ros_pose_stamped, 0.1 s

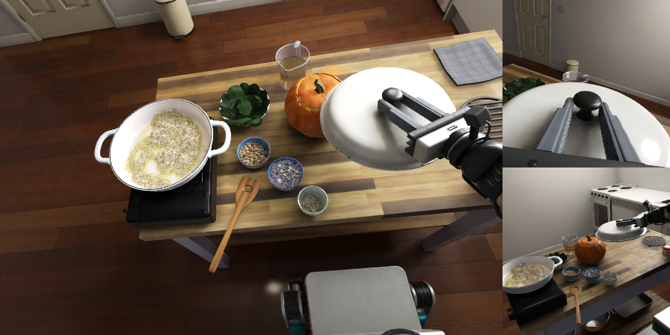R 549 -40 277, 89 33 -31, 35 -94 0, 39. Camera 144 231 819, 46 9 -88, -6 -99 -13
pose: {position: {x: 0.5492, y: -0.0396, z: 0.2775}, orientation: {x: -0.798, y: -0.144, z: -0.577, w: 0.102}}
gripper: {position: 0.0389}

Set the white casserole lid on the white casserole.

pose: {position: {x: 0.5529, y: 0.0228, z: 0.2932}, orientation: {x: -0.782, y: -0.185, z: -0.581, w: 0.132}}
gripper: {position: 0.0300}
